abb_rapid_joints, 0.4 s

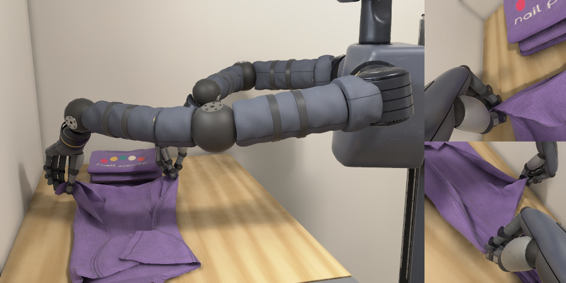R joints 87 23 -91 103 57 -65 56, 533 34 861, -1 0 -100, 85 53 -1, 0, tips 14 41 125, 22 50 126, 5 50 125, -13 47 121, -27 49 109. L joints 80 18 -72 40 90 -54 -41, 768 142 854, 16 6 -99, -61 79 -5, 0, tips 14 -34 126, 21 -50 126, 3 -49 126, -13 -47 122, -27 -49 109. Torso joints 584. Base. Camera 266 1205 1226, 14 -96 -23, -99 -14 -2
T_ROB_R: MoveAbsJ [87.0,23.0,-91.4,103.2,57.2,-65.0,55.8], vmax, fine, tool0;
T_ROB_R: g_MoveTo 0.0;
T_ROB_R: Set_thumb [14.1,41.0,124.6];
T_ROB_R: Set_index [21.8,49.9,125.5];
T_ROB_R: Set_middle [4.6,49.8,125.0];
T_ROB_R: Set_ring [-12.6,47.3,121.5];
T_ROB_R: Set_little [-27.2,49.1,109.3];
T_ROB_L: MoveAbsJ [80.4,18.1,-72.3,39.5,90.0,-54.4,-40.9], vmax, fine, tool0;
T_ROB_L: g_MoveTo 0.3;
T_ROB_L: Set_thumb [14.3,-34.2,125.6];
T_ROB_L: Set_index [21.4,-50.1,125.6];
T_ROB_L: Set_middle [3.3,-49.0,126.3];
T_ROB_L: Set_ring [-12.9,-47.2,122.1];
T_ROB_L: Set_little [-27.1,-49.1,109.4];
Set_torso [584.3];
Set_base [0.0,0.0,0.0];

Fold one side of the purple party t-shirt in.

T_ROB_R: MoveAbsJ [87.1,23.2,-91.3,103.4,57.3,-65.1,55.8], vmax, fine, tool0;
T_ROB_R: g_MoveTo 0.4;
T_ROB_R: Set_thumb [19.2,74.3,107.5];
T_ROB_R: Set_index [19.0,31.3,117.0];
T_ROB_R: Set_middle [5.2,41.8,121.1];
T_ROB_R: Set_ring [-12.6,48.0,121.5];
T_ROB_R: Set_little [-27.1,49.0,109.3];
T_ROB_L: MoveAbsJ [80.9,17.8,-72.2,39.2,89.9,-54.8,-40.9], vmax, fine, tool0;
T_ROB_L: g_MoveTo 0.0;
T_ROB_L: Set_thumb [16.8,-55.1,118.6];
T_ROB_L: Set_index [19.7,-38.2,120.8];
T_ROB_L: Set_middle [4.3,-41.9,122.9];
T_ROB_L: Set_ring [-12.9,-47.6,122.0];
T_ROB_L: Set_little [-27.5,-49.6,109.1];
